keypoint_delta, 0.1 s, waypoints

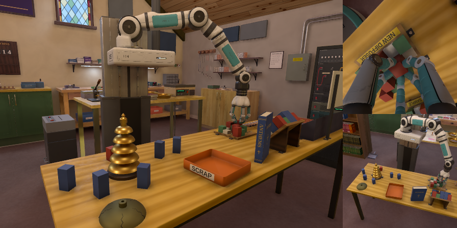R 404 264 1187, 0 100 1, 59 1 -81, 25, tips 0 -25 146, 20 -7 146, 8 16 145, -8 16 145, -21 -7 145. Camera 1055, 0 19 98, 100 -2 0

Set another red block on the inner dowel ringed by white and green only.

R500509500509499488491499512t500530480i465508472m502470484r497472486l536509472
